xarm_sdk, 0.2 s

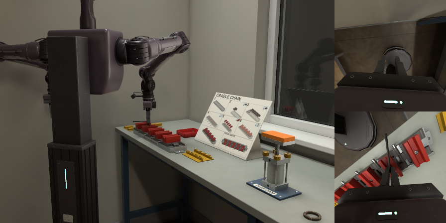R 470 -124 101, 0 0 -100, 96 26 0, 4. L 285 369 140, -1 0 -100, 57 -82 -1, 26. Base. Camera -1213 -740 471, 94 28 -17, 29 -96 0
right.set_servo_cartesian([469.8, -124.2, 100.6, 179.8, -0.2, 105.4])
right.set_gripper_position(33)
left.set_servo_cartesian([285.0, 369.5, 140.5, -179.7, 0.2, 34.7])
left.set_gripper_position(198)
base.move(0.0, 0.0, 0.0)

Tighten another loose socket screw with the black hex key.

right.set_servo_cartesian([472.6, -122.8, 100.8, 179.7, -0.2, 105.4])
right.set_gripper_position(3)
left.set_servo_cartesian([284.6, 369.5, 140.7, -179.7, 0.2, 34.7])
base.move(-0.2, -0.1, 0.0)
